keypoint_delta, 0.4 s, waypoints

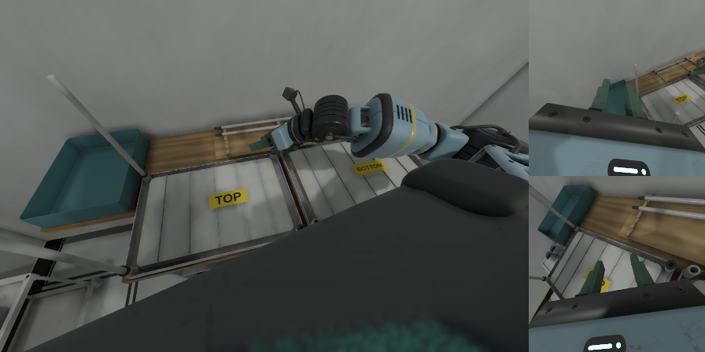R -13 358 376, -72 62 31, 56 25 79, 46. L -494 -32 48, 0 34 94, 89 43 -16, 26. Base. Head -23 54. Camera 525, 0 81 58, 100 0 0

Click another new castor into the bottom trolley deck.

R565503562528531535564527515 L500500500
